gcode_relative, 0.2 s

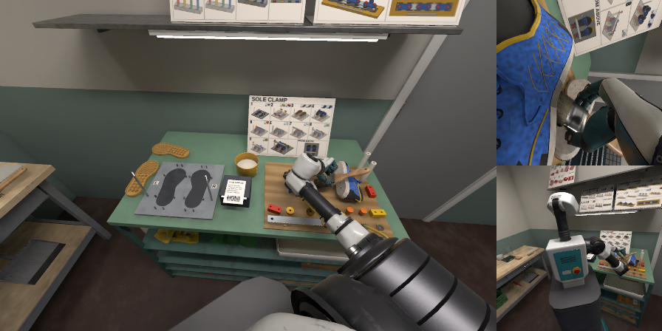R 324 -597 82, -50 -50 -71, 69 -72 1, 45, tips 16 16 124, 24 76 125, 7 76 125, -10 43 56, -22 41 51. Base. Head -30 45. Camera 64 -47 670, 61 -35 -71, -50 -87 0

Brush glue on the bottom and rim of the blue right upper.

G91 G1 X-10.5 Y4.1 Z-1.8 A0.0 B0.0 C0.0 S30.5
